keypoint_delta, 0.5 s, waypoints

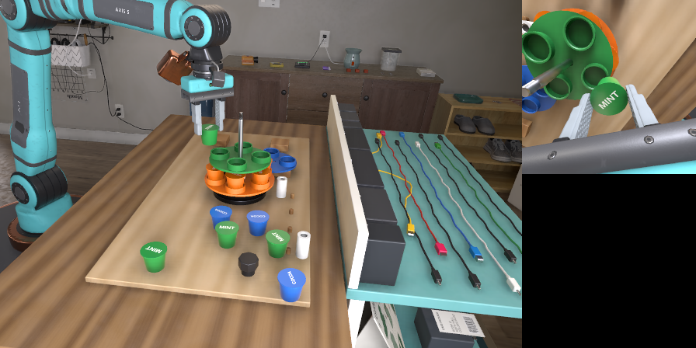R -111 310 847, 0 100 0, -81 0 -59, 46. Camera 492, 2 45 89, 100 -4 0

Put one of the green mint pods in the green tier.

R524512503496501500507501501
